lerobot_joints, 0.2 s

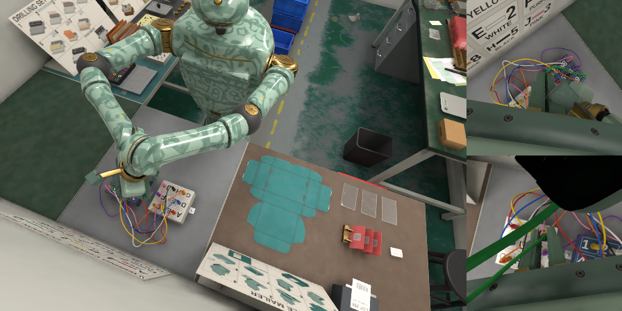R joints 112 19 -101 80 -117 68 -159, 661 -36 165, 47 24 -85, 44 -90 -1, 11. L joints 112 -3 -77 37 -109 87 -35, 689 -57 284, 31 -47 -83, -78 -63 6, 2. Torso joints 256. Base. Camera 762 269 875, -44 -11 -89, -36 93 6
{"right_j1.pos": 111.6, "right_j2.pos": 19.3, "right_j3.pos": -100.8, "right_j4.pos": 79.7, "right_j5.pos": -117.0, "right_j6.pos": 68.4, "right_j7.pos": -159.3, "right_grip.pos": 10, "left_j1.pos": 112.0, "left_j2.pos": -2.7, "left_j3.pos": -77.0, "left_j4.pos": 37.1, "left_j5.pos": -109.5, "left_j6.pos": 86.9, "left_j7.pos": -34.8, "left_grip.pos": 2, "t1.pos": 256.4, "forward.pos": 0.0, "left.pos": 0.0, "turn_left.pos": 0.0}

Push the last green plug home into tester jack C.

{"right_j1.pos": 108.2, "right_j2.pos": 18.6, "right_j3.pos": -101.8, "right_j4.pos": 77.8, "right_j5.pos": -119.0, "right_j6.pos": 65.1, "right_j7.pos": -157.7, "right_grip.pos": 0, "left_j1.pos": 110.6, "left_j2.pos": -4.2, "left_j3.pos": -76.5, "left_j4.pos": 32.6, "left_j5.pos": -108.9, "left_j6.pos": 84.5, "left_j7.pos": -37.7, "left_grip.pos": 0, "t1.pos": 256.4, "forward.pos": 0.0, "left.pos": 0.0, "turn_left.pos": 0.0}
